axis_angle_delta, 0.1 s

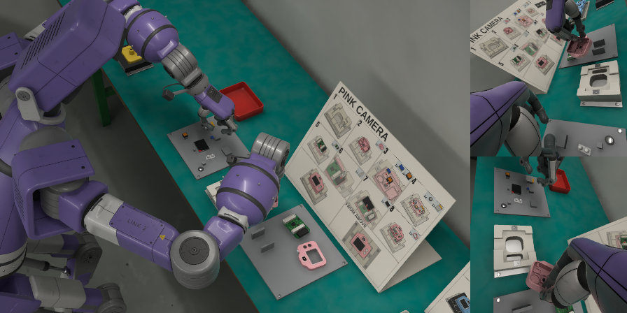R 509 -271 101, -21 -27 -94, 58 74 -34, 0, tips 15 40 124, 16 53 126, 6 45 63, -10 43 56. L 516 -17 94, 0 0 -100, -67 74 0, 9, tips 18 -30 106, 18 -64 108, 6 -43 74, -10 -40 66. Base. Camera -6 -1117 1437, 30 57 -76, 89 -46 0

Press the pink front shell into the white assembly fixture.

right position: -0.6 1.1 0.2; rotation: 0.40 -0.20 -0.89 6.7; thumb: 0.1 0.9 -0.3; index: 0.1 -0.9 -0.3; middle: 0.0 0.0 0.0; ring: 0.0 0.0 0.0
left position: -0.1 -0.5 0.0; rotation: 0.07 0.00 1.00 0.5; thumb: 0.0 0.0 0.0; index: 0.0 0.0 0.0; middle: 0.0 0.0 0.0; ring: 0.0 0.0 0.0
base: 0.0 0.0 0.0
